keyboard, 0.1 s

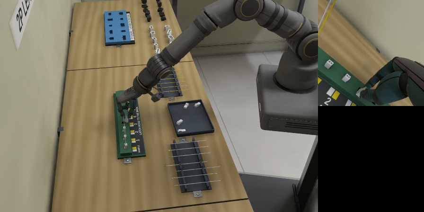R -111 792 929, -3 100 -1, -100 -3 -2, 0, tips 13 32 105, 13 48 106, 5 37 56. Base. Camera 1647, 0 63 78, 100 0 0

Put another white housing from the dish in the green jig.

-
